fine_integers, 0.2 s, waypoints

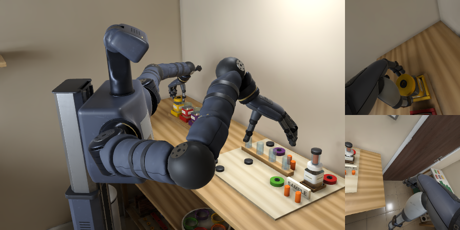R 485 -149 390, 0 0 -100, 100 0 0, 96, tips 15 -12 123, 21 106 124, 4 106 125, -13 107 122, -28 104 102. L 116 907 119, 0 0 -100, 76 -65 0, 62, tips 15 -8 124, 24 -85 126, 6 -85 125, -10 -40 66, -22 -39 59. Base. Camera 360 -1087 857, -13 91 -39, 99 12 -5
48550,-14879,39013,22220,22208,9,9600,1495,-1204,12306,2111,10564,12424,395,10632,12533,-1254,10667,12163,-2815,10435,10223,11565,90686,11900,-28503,-13164,-56,6196,1514,-825,12420,2355,-8512,12565,629,-8530,12538,-993,-3997,6583,-2163,-3906,5934,0,0,0

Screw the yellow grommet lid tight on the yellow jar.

48633,-14855,38986,22222,22214,-2,9600,1492,-1200,12307,2113,10562,12425,393,10631,12533,-1256,10666,12164,-2816,10434,10224,11624,90721,11833,-28489,-13165,-37,5917,1507,-1142,12420,2356,-8310,12566,629,-8270,12537,-994,-4006,6569,-2113,-3906,5866,-3,1,-1
